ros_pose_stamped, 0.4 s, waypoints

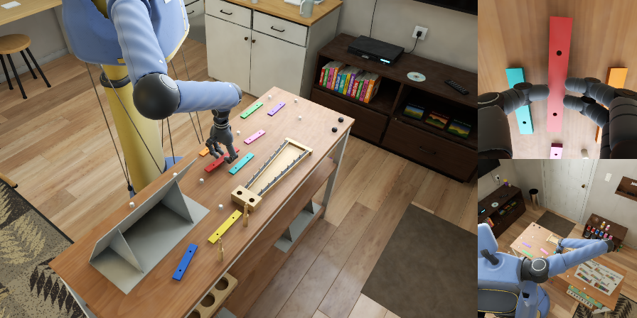R 429 -356 29, 0 -1 -100, -85 53 -1, 20, tips 0 -23 159, 15 20 160, -15 20 160. Base. Camera 700 -1465 1131, -13 71 -70, 98 18 1
pose: {position: {x: 0.4286, y: -0.3564, z: 0.0291}, orientation: {x: 0.482, y: -0.876, z: 0.005, w: 0.002}}
gripper: {position: 0.0203}
thumb: {thumb_x: 0.0000, thumb_y: -0.0231, thumb_z: 0.1588}
index: {index_x: 0.0152, index_y: 0.0197, index_z: 0.1602}
middle: {middle_x: -0.0152, middle_y: 0.0197, middle_z: 0.1601}
base: {forward: 0.0000, left: 0.0000, turn_left: 0.000}

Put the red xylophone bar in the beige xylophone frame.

pose: {position: {x: 0.5121, y: -0.2896, z: 0.0669}, orientation: {x: 0.266, y: -0.964, z: 0.005, w: 0.003}}
gripper: {position: 0.0056}
thumb: {thumb_x: 0.0000, thumb_y: -0.0171, thumb_z: 0.1557}
index: {index_x: 0.0152, index_y: 0.0149, index_z: 0.1580}
middle: {middle_x: -0.0152, middle_y: 0.0149, middle_z: 0.1579}
